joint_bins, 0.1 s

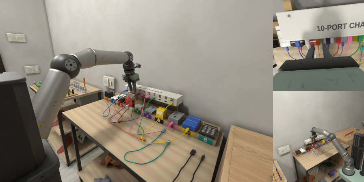R joints 63 33 -28 62 15 73 2, 156 -636 163, 0 -25 -97, -100 -1 0, 27. Torso joints 247. Base. Camera -393 -30 423, 62 -72 -31, -76 -65 2

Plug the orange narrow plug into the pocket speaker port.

126 118 127 143 125 127 126 62 128 128 128 128
